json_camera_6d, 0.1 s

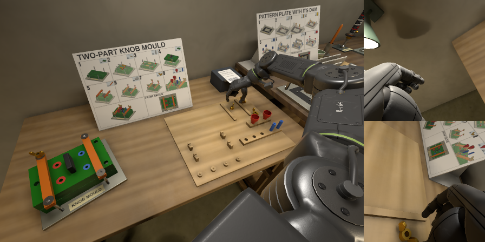R 232 -91 755, 0 70 72, -98 -13 12, 26, tips 13 13 105, 13 66 105, 6 37 63, -8 34 55, -18 32 50. L -532 104 163, 0 70 72, 62 56 -55, 81, tips 13 10 103, 18 -89 104, 3 -90 105, -11 -90 102, -24 -88 86. Base. Head -38 46. Camera 535, 0 -70 -72
{"right": {"position": [0.232, -0.091, 0.755], "rotation": [-0.173, 0.706, -0.686, -0.985, -0.126, 0.119], "gripper": 0.026, "thumb": [0.013, 0.013, 0.105], "index": [0.013, 0.066, 0.105], "middle": [0.006, 0.037, 0.063], "ring": [-0.008, 0.034, 0.055], "little": [-0.018, 0.032, 0.050]}, "left": {"position": [-0.532, 0.104, 0.163], "rotation": [0.784, -0.444, 0.433, 0.621, 0.561, -0.548], "gripper": 0.081, "thumb": [0.013, 0.010, 0.103], "index": [0.018, -0.089, 0.104], "middle": [0.003, -0.090, 0.105], "ring": [-0.011, -0.090, 0.102], "little": [-0.024, -0.088, 0.086]}, "base": [0.000, 0.000, 0.000], "head": [-0.669, 0.797]}

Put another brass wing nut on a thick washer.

{"right": {"position": [0.231, -0.079, 0.767], "rotation": [-0.174, 0.706, -0.686, -0.985, -0.126, 0.120], "gripper": 0.018, "thumb": [0.013, 0.018, 0.104], "index": [0.013, 0.062, 0.105], "middle": [0.006, 0.037, 0.063], "ring": [-0.008, 0.034, 0.055], "little": [-0.017, 0.032, 0.050]}, "left": {"position": [-0.532, 0.104, 0.163], "rotation": [0.784, -0.445, 0.433, 0.621, 0.561, -0.548], "gripper": 0.081, "thumb": [0.013, 0.010, 0.103], "index": [0.018, -0.089, 0.104], "middle": [0.003, -0.090, 0.105], "ring": [-0.011, -0.090, 0.102], "little": [-0.024, -0.088, 0.086]}, "base": [0.000, 0.000, 0.000], "head": [-0.668, 0.797]}
